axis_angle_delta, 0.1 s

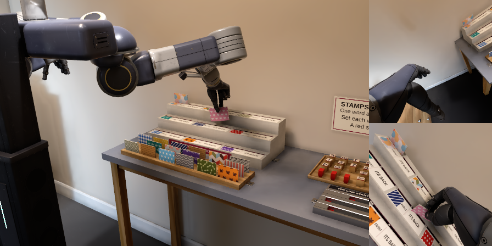R 618 -257 166, 7 -12 -99, 98 17 5, 0, tips 15 40 125, 24 54 125, 6 55 125, -10 41 61, -21 40 55. L 372 350 320, 0 0 -100, -100 0 0, 96, tips 15 12 123, 21 -106 124, 4 -106 125, -13 -107 122, -28 -104 102. Base. Camera -626 -808 589, 82 47 -33, 48 -88 -5

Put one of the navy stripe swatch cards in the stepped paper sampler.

right position: 0.7 -0.9 -0.7; rotation: -0.04 -0.30 -0.95 13.1; thumb: 0.0 0.4 -0.1; index: 0.0 -0.2 -0.1; middle: 0.1 -0.1 -0.1; ring: 0.0 -0.1 0.0; little: 0.0 0.0 0.0
left position: 0.0 0.0 0.0
base: 0.0 0.0 0.0
